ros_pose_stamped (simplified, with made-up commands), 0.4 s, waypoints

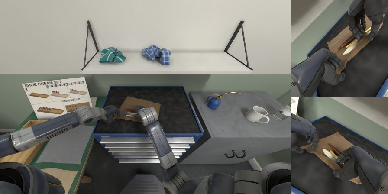R 463 66 997, 1 26 -97, 100 7 3, 24, tips 15 27 125, 21 67 126, 4 66 125, -12 67 122, -28 69 109. L 473 202 976, 5 -8 -100, -91 40 -8, 25, tips 15 -27 124, 21 -66 125, 3 -67 125, -13 -67 121, -28 -69 109. Base. Head 0 46. Camera 114 2 1549, 70 0 -72, 0 -100 0
right_pose: {position: {x: 0.4626, y: 0.0658, z: 0.9969}, orientation: {x: -0.676, y: -0.725, z: -0.099, w: 0.084}}
right_gripper: {position: 0.0239}
right_thumb: {thumb_x: 0.0151, thumb_y: 0.0275, thumb_z: 0.1245}
right_index: {index_x: 0.0209, index_y: 0.0665, index_z: 0.1256}
right_middle: {middle_x: 0.0041, middle_y: 0.0662, middle_z: 0.1254}
right_ring: {ring_x: -0.0124, ring_y: 0.0668, ring_z: 0.1219}
right_little: {little_x: -0.0279, little_y: 0.0687, little_z: 0.1095}
left_pose: {position: {x: 0.4726, y: 0.2022, z: 0.9758}, orientation: {x: 0.544, y: -0.838, z: 0.047, w: 0.001}}
left_gripper: {position: 0.0246}
left_thumb: {thumb_x: 0.0150, thumb_y: -0.0270, thumb_z: 0.1238}
left_index: {index_x: 0.0205, index_y: -0.0664, index_z: 0.1252}
left_middle: {middle_x: 0.0034, middle_y: -0.0668, middle_z: 0.1251}
left_ring: {ring_x: -0.0125, ring_y: -0.0668, ring_z: 0.1214}
left_little: {little_x: -0.0277, little_y: -0.0688, little_z: 0.1091}
base: {forward: 0.0000, left: 0.0000, turn_left: 0.000}
head: {pan: 0.002, tilt: 0.798}

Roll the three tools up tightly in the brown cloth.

right_pose: {position: {x: 0.4626, y: 0.0658, z: 0.9963}, orientation: {x: -0.677, y: -0.725, z: -0.099, w: 0.083}}
right_gripper: {position: 0.0126}
right_thumb: {thumb_x: 0.0151, thumb_y: 0.0325, thumb_z: 0.1245}
right_index: {index_x: 0.0209, index_y: 0.0605, index_z: 0.1256}
right_middle: {middle_x: 0.0041, middle_y: 0.0612, middle_z: 0.1254}
right_ring: {ring_x: -0.0124, ring_y: 0.0608, ring_z: 0.1219}
right_little: {little_x: -0.0280, little_y: 0.0617, little_z: 0.1095}
left_pose: {position: {x: 0.4759, y: 0.2012, z: 0.9751}, orientation: {x: 0.544, y: -0.838, z: 0.047, w: 0.000}}
left_gripper: {position: 0.0167}
left_thumb: {thumb_x: 0.0150, thumb_y: -0.0300, thumb_z: 0.1238}
left_index: {index_x: 0.0205, index_y: -0.0607, index_z: 0.1252}
left_middle: {middle_x: 0.0044, middle_y: -0.0618, middle_z: 0.1251}
left_ring: {ring_x: -0.0125, ring_y: -0.0618, ring_z: 0.1214}
left_little: {little_x: -0.0277, little_y: -0.0638, little_z: 0.1091}
base: {forward: 0.0002, left: 0.0000, turn_left: 0.000}
